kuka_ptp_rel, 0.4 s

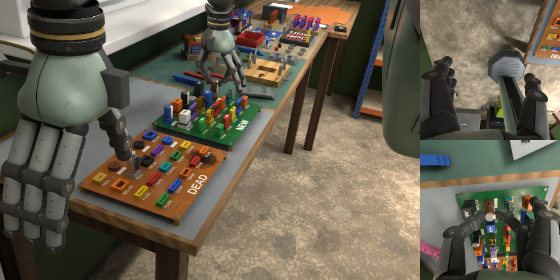R joints 108 61 -127 91 -69 9 -60, 505 -451 58, -3 0 -100, -100 3 3, 16, tips 0 -18 144, 23 77 145, 0 16 147, -23 81 144. L joints 135 55 -125 133 -76 20 -107, 399 269 216, 0 0 -100, 0 -100 0, 126, tips 0 76 145, 23 -74 147, 0 -74 147, -23 -74 147. Torso joints 655. Base. Camera 179 535 471, 27 -82 -51, -93 -36 8

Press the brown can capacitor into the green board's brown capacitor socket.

R: PTP_REL {A1 -0.50, A2 -0.29, A3 0.02, A4 -1.29, A5 0.34, A6 1.06, A7 -0.88}
R: GRIP(0.1)
